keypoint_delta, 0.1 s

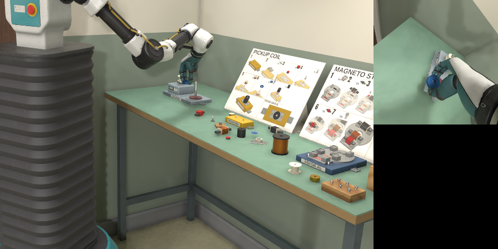R 16 454 2192, -1 100 0, -44 0 90, 36, tips 15 20 124, 24 70 125, 6 70 125, -10 42 56, -22 41 51. Base. Camera 569, 1 29 96, 100 -3 0

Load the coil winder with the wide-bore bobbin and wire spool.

R490485559486500510515500489t500509498i500495499m501494498r500499501l500500500 B500500500
